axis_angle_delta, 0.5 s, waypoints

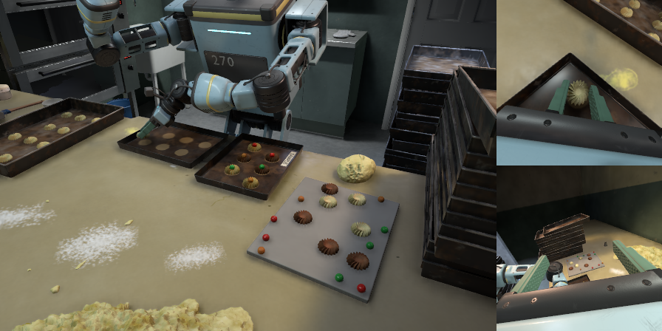R 470 -76 513, 27 96 -7, 96 -27 6, 110. L 447 -181 45, 38 -64 -67, -86 -51 -1, 34. Base. Camera 1246 623 546, -77 -39 -51, -44 90 -1

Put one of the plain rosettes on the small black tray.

right position: 0.0 0.0 0.0; rotation: 0.88 0.21 -0.42 0.1
left position: -0.2 -0.4 -2.5; rotation: 0.91 0.33 0.25 0.3; gripper: 5.2
base: -0.1 0.0 0.0
